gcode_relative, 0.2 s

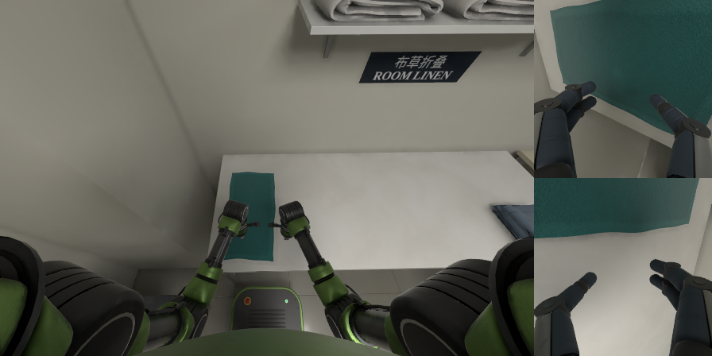R 448 -88 932, 50 0 -87, 87 0 50, 74, tips 0 -46 145, 12 45 147, -12 45 147. L 452 114 932, 49 -1 -87, -87 0 -49, 75, tips 0 47 146, 12 -45 147, -12 -45 147. Base. Head 0 55. Camera 105 1 1802, 57 0 -82, 0 -100 0

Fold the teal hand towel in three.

T1 G91 G1 X-0.4 Y-2.0 Z0.0 A0.0 B0.0 C0.0 S74.5
T2 G91 G1 X-0.3 Y-1.7 Z0.3 A0.0 B0.0 C0.0 S75.0
M100 (base) 1.0 1.9 0.0
